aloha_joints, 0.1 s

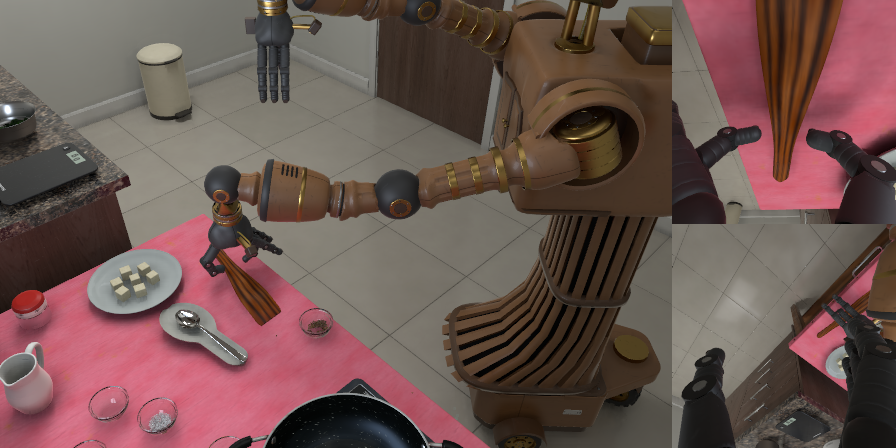R joints 110 -23 6 8 -114 -65, 667 32 362, 0 0 -100, 0 100 0, 126, tips 0 -75 145, 23 74 147, 0 74 147, -23 74 147. L joints 67 3 33 5 -97 -145, 765 251 19, 5 -7 -100, 80 60 0, 43, tips 0 31 129, 23 -103 129, 0 -30 131, -23 -103 129. Torso joints 606. Camera 485 1210 921, 4 -78 -63, -100 -4 -1
[1.161, 0.045, 0.581, 0.088, -1.694, -2.524, 0.34, 0.000, 0.031, 0.129, 0.023, -0.103, 0.129, 0.000, -0.030, 0.131, -0.023, -0.103, 0.129, 1.927, -0.393, 0.100, 0.147, -1.998, -1.139, 1.00, 0.000, -0.075, 0.145, 0.023, 0.074, 0.147, 0.000, 0.074, 0.147, -0.023, 0.074, 0.147, 0.606]

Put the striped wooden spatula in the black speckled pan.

[1.171, 0.045, 0.536, 0.088, -1.661, -2.519, 0.34, 0.000, 0.031, 0.128, 0.023, -0.102, 0.129, 0.000, -0.030, 0.131, -0.023, -0.103, 0.129, 1.886, -0.394, 0.176, 0.134, -2.035, -1.135, 1.00, 0.000, -0.075, 0.145, 0.023, 0.074, 0.147, 0.000, 0.074, 0.147, -0.023, 0.074, 0.147, 0.606]
